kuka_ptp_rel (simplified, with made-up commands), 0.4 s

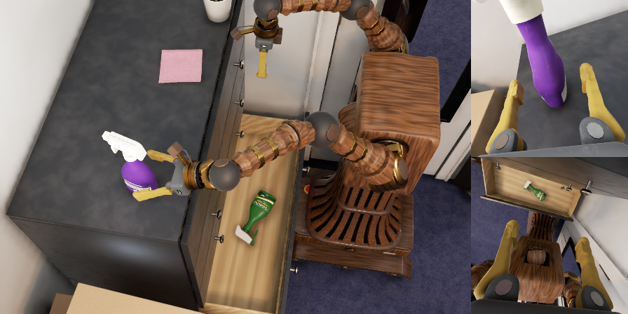R joints 154 -14 33 45 -4 -105 34, 432 8 845, 0 0 -100, 0 -100 0, 100. L joints 141 2 -60 55 92 -58 -64, 656 474 921, 94 -4 -35, -4 -100 0, 100. Torso joints 225. Camera 327 1025 2047, 10 -49 -87, -99 -17 -1

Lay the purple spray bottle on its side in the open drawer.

L: PTP_REL {A1 -1.92, A2 1.19, A3 0.66, A4 -3.61, A5 -0.60, A6 1.12, A7 1.91}
